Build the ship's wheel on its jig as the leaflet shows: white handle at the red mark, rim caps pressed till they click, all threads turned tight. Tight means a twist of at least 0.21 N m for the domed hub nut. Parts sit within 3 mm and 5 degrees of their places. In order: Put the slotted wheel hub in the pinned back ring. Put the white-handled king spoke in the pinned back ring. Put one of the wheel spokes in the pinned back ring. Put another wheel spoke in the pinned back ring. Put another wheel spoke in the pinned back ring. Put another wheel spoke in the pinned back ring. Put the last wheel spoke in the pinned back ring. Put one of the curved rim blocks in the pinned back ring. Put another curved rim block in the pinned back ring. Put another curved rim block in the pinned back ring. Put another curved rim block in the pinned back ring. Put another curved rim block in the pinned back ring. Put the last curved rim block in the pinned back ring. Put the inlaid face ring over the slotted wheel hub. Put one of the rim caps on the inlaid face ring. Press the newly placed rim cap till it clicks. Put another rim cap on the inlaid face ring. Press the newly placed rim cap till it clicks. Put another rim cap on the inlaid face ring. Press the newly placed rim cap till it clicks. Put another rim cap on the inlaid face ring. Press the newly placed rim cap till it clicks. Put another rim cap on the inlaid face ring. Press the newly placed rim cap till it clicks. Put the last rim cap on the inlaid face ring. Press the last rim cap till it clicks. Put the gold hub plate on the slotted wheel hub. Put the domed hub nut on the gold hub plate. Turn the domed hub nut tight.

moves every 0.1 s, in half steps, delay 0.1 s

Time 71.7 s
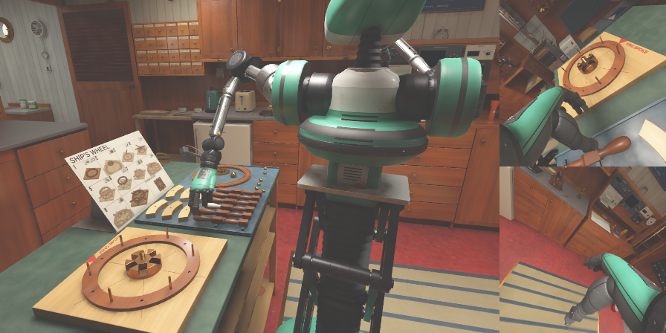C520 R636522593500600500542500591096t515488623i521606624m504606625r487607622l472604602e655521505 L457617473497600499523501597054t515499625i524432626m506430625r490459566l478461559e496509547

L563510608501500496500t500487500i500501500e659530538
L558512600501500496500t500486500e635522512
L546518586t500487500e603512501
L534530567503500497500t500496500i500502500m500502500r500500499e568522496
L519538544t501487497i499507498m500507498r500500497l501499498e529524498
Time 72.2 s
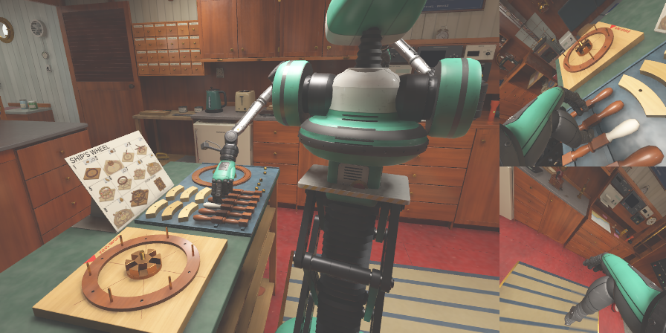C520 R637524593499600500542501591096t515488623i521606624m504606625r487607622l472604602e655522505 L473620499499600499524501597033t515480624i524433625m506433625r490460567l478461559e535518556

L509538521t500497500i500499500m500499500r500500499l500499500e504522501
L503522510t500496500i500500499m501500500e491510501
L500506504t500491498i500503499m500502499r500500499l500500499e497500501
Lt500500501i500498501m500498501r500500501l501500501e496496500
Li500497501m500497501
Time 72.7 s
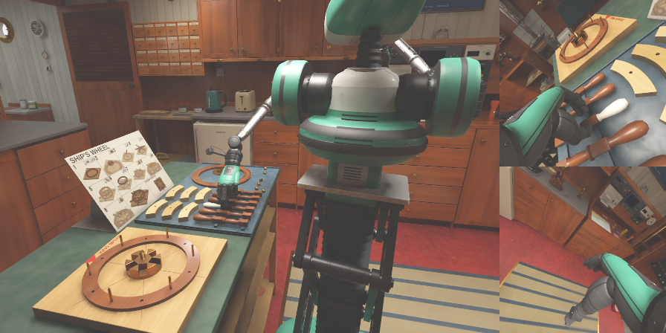C520 R636523593499600500542500591096t515488623i521606624m504606625r487607622l472604602e655521505 L476627505500600500524500597021t515472624i523436624m506436624r490460565l478461559e539522556

hold
Lt500502500
hold
L498500499
hold
L498498499
hold
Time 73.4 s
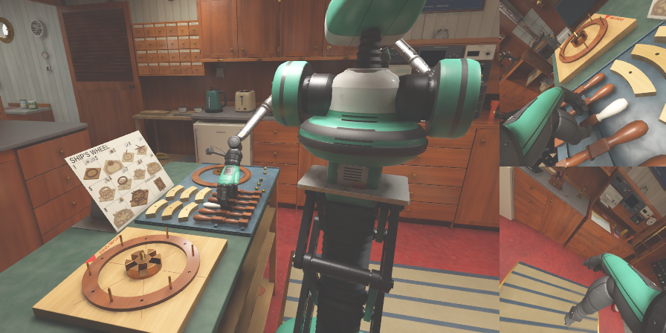C520 R636523593499600500542500591096t515488623i521606624m504606625r487607622l472604602e655521505 L476627505500600500524499597026t515474624i523433625m506433625r490460566l479461560e538522556

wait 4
L505502493498500499500
L506506490
L505510491
L501514496
L500520500
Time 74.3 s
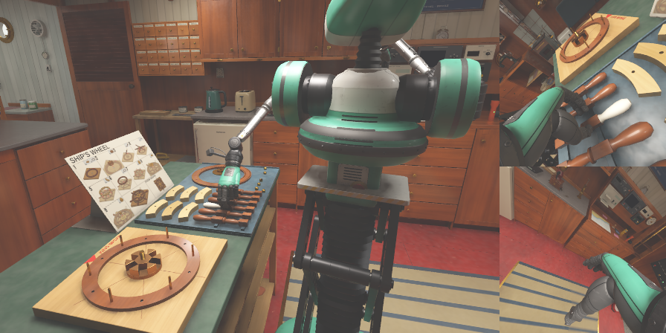C520 R636523593499600500542500591096t515488623i521606624m504606625r487607622l472604602e655521505 L476628503501600500524500597026t515474624i523433625m506433625r490460566l479461560e538523556

L500526500
L500530500
L501534498t501499501
L499528504501500498500
L500530504m500493503
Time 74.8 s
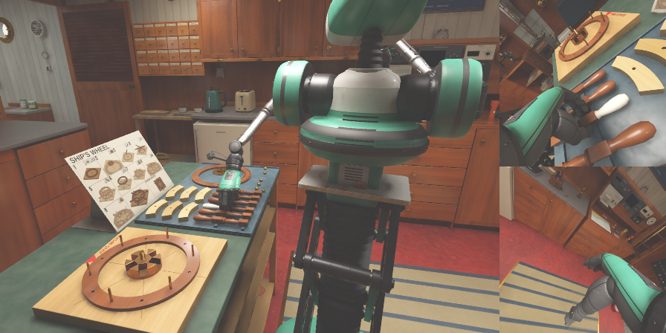C520 R637523593499600500542500591096t515488623i521606624m504606625r487607622l472604602e655521505 L477631503500600498523502597023t515474624i523434625m506438622r490460566l479461560e537526557

Lm500492505
Li501497501m500490506
Lm500489506
Li501496501m500488506
Lt500496500i500501501m500493505
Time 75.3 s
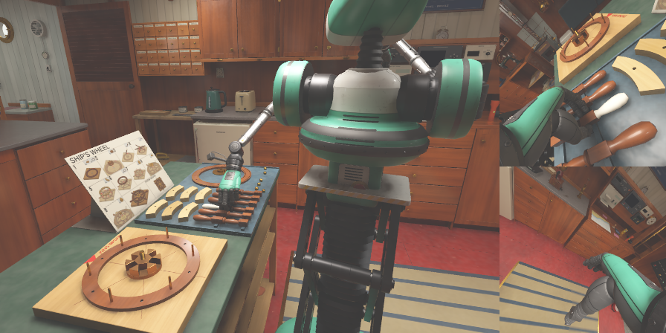C520 R637523593499600500542500591096t515488623i521606624m504606625r487607622l472604602e655521505 L477631503500600496523504597022t515474625i524435625m506439622r490460566l479461560e539528556

Lt500494500i500504500m500498503
Lt500494500i500505500m500499503
Lt500499500i500507500m500494503
Li500506500
Lt500496499i500501499m500494503
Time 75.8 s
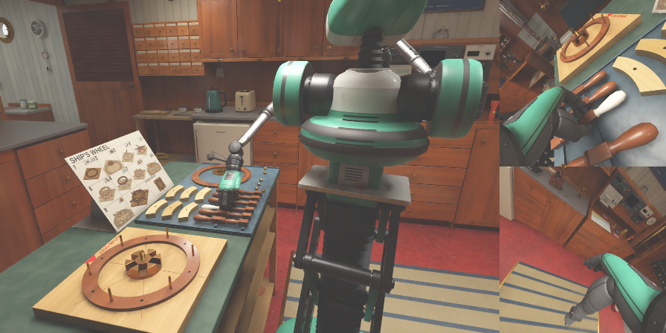C520 R637523593499600500542500591096t515488623i521606624m504606625r487607622l472604602e655521505 L476631502500600496523504597017t515472625i524439626m506441622r490460566l479461560e539528556

Lt500488497i499503498m500497502r500500499l500500499
Lt501481495i498506497m500501501r500500497l500500497
L500528506t502478493i498509497m500503501
Lr500500497l501500497
Lr500500497l501500498
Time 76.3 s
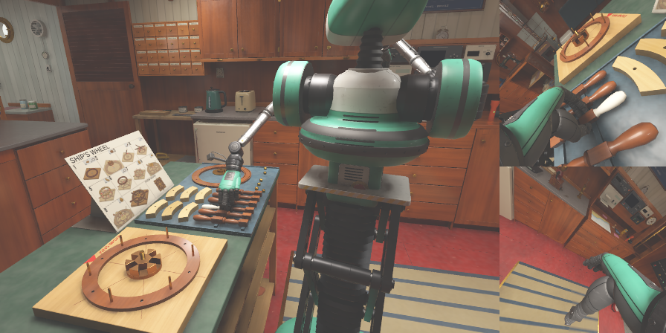C520 R637523593499600500542500591096t515488623i521606624m504606625r487607622l472604602e655521505 L476631502500600496523504597015t515470625i523439625m506441621r490460564l479461557e539528556

Ll501499498
Lr500500497l500500498
hold
Lr500499497l500500498
L499524508
L499500508
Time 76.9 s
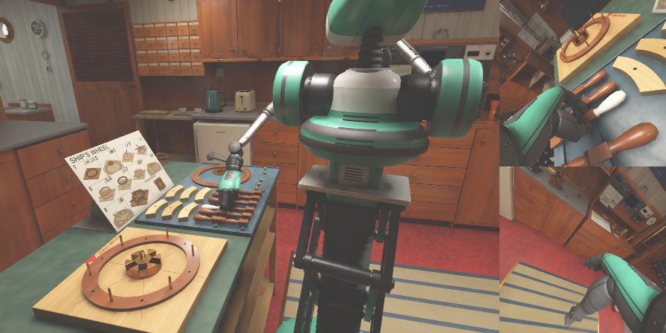C520 R637523593499600500542500591096t515488623i521606624m504606625r487607622l472604602e655521505 L476631502500600496523504597014t515469625i523440625m506441621r490460559l479460554e539528556

L497468503r500499498l500499498e491454501
L482436486e477436499
L464418465i499511496m500507497
L441438441t503482494r499499499l500499499
L421464422502502501500
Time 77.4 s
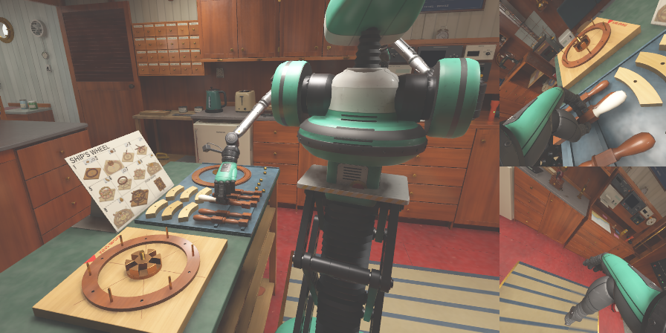C520 R636523593499600500542500591096t515488623i521606624m504606625r487607622l472604602e655521505 L472620500501600499523500597015t514468624i524439626m506438624r490459557l478459551e535518556

L407484413e356484483
L404492411502502501500e350488466
L404494409502502501500e362498453
L407492408500504500500e379504447
L407492408500504500500
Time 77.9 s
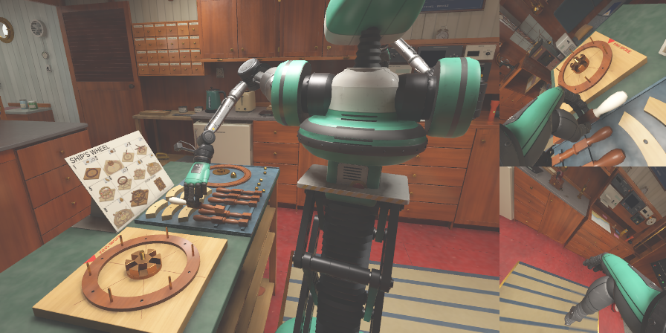C520 R636522593499600500542500591096t515488623i521606624m504606625r487607622l472604602e655521505 L449615478502600502525498597014t515468624i525439625m507438624r490458556l478458551e500514550

L406490410502504501500
L405490412
L405492414502502501500
L403492413502504501500t504482494m499508497r500499500
L405492414
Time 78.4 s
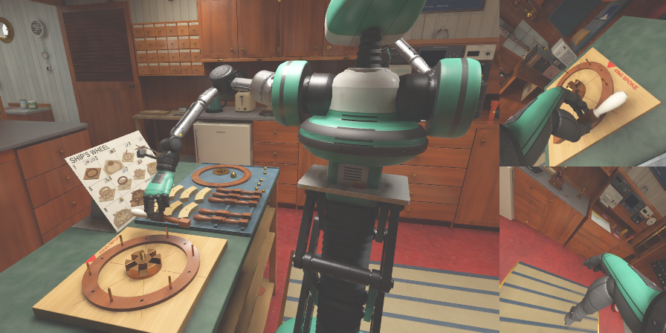C520 R636523593499600500542500591096t515488623i521606624m504606625r487607622l472604602e655521505 L425613454503600503527496596014t515468624i525439625m507438624r490458556l478458551e475520533

L408490417501502503500
L411492420501502503500
L421498428
L435508441
L454522463
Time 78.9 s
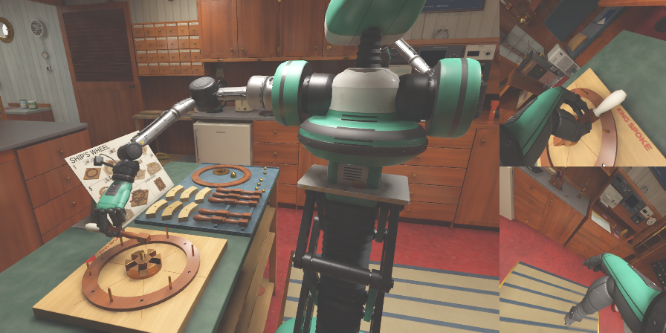C520 R636523593499600500542500591096t515488623i521606624m504606625r487607622l472604602e655521505 L402612432504600504529495596014t516468624i525439625m506439624r490457556l478458551e460529510

L474534484
L488524498
hold
L497500503
hold
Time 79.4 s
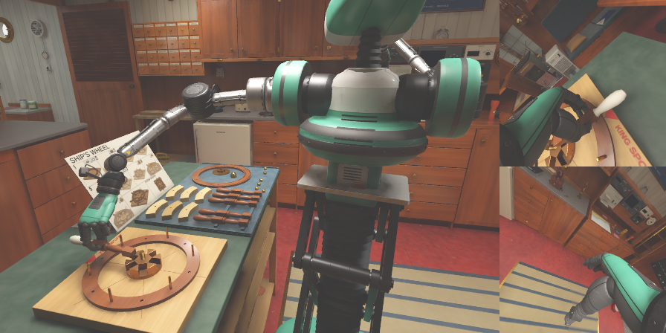C520 R636523593499600500542500591096t515488623i521606624m504606625r487607622l472604602e655521505 L395618426503600504529495596014t516468624i525439625m506439624r490457556l478458551e458532500

L500500500
Li497510497m499508496
hold
hold
hold
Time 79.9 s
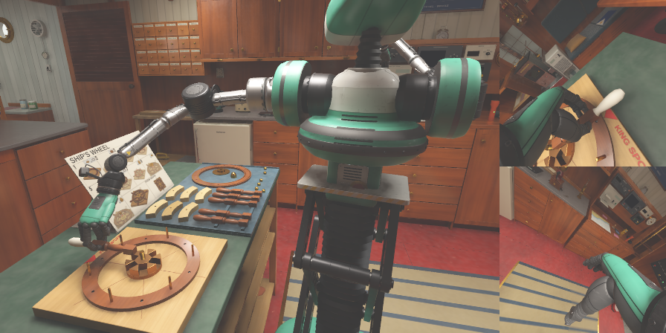C520 R636523593499600500542500591096t515488623i521606624m504606625r487607622l472604602e655521505 L395618426502600504529496596014t516468624i523438626m506440623r490457556l478458551e458532499

hold
L502502501496506500500
L506504502489510500500
L505504504491506501500
hold
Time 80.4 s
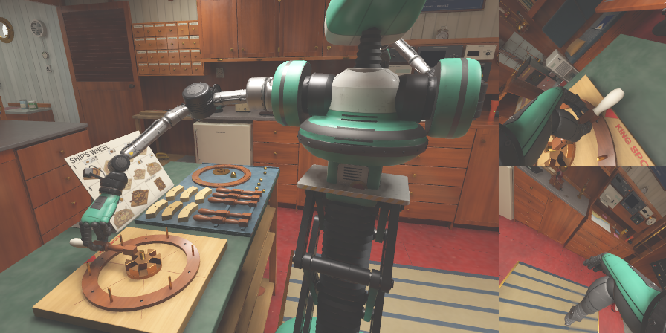C520 R636523593499600500542500591096t515488623i521606624m504606625r487607622l472604602e655521505 L395618426502600499533500594014t516468624i523438626m505440623r490457556l478458551e458532501

hold
hold
Lt501482494
hold
hold
hold
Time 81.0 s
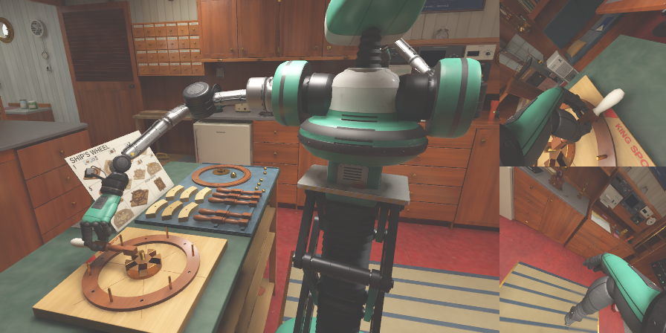C520 R636523593499600500542500591096t515488623i521606624m504606625r487607622l472604602e655521505 L395618426502600499533501594014t516468624i523438626m505440623r490457556l478458551e458532502

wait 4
L501500498
hold
Lt500483495m500508496
hold
hold
L500502500
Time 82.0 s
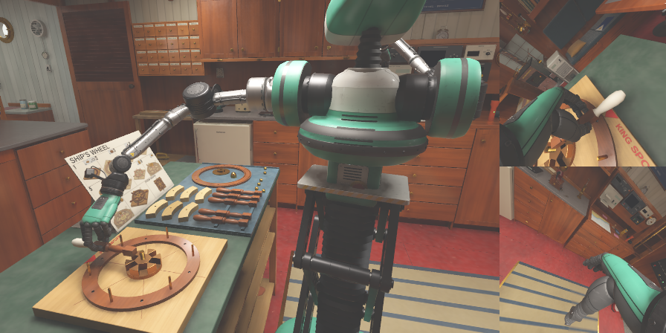C520 R636523593499600500542500591096t515488623i521606624m504606625r487607622l472604602e655521505 L395619426502600499533501594015t515469625i523439626m506440622r490457556l478458551e458532501

L498504499
L498506499
L498508499
L500510500498500499500
L502510501
